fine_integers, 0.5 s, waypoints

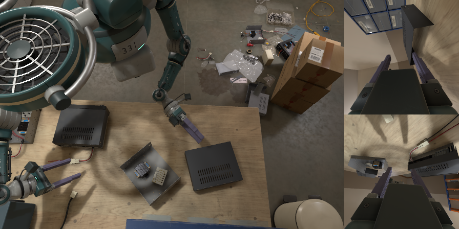R 221 -388 116, 1 71 -71, -100 2 0, 56. L 434 33 82, 99 0 -12, -12 7 -99, 62. Camera 582 -228 935, -31 27 -91, 67 74 -1
22067,-38755,11560,-17429,17760,7205,5579,43434,3275,8217,-12463,13313,-10982,6244

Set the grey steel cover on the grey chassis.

22066,-38752,11560,-17429,17759,7206,5579,45822,3135,6301,-12519,13250,-10920,6244
